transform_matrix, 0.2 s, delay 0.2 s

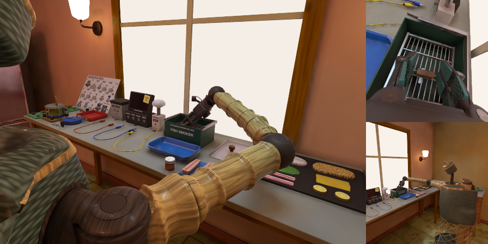R 932 -278 963, 30 59 -75, 89 -45 0, 54. Camera -241 -377 1335, 95 11 -31, 13 -99 3
matrix: 0.336 0.893 0.300 0.932 0.668 -0.450 0.592 -0.278 0.663 0.001 -0.748 0.963; gripper: 0.054

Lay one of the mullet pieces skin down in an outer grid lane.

matrix: 0.366 0.877 0.313 0.923 0.669 -0.481 0.566 -0.279 0.647 0.002 -0.763 0.998
